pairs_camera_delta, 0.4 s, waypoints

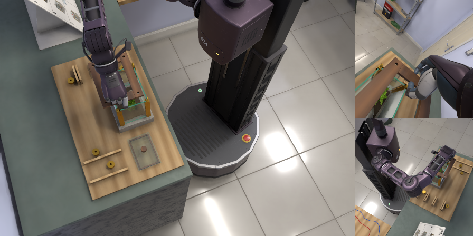R -168 -55 1115, -3 42 91, 37 85 -38, 13, tips 14 21 91, 15 55 92, 5 38 53, -9 36 47, -18 35 43. Base. Camera 2066, 2 -42 -91

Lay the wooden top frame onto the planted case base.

position x=+25 y=+9 z=+32 rotation rx=+0.3 ry=+0.4 rz=-0.2 grip=-13 thumb thumb_x=+0 thumb_y=+6 thumb_z=-3 index index_x=+1 index_y=-10 index_z=-5 middle middle_x=+0 middle_y=+0 middle_z=+0 ring ring_x=+0 ring_y=+0 ring_z=+0 little little_x=+1 little_y=-1 little_z=+1 | base forward=+0 left=+0 turn_left=+0.0
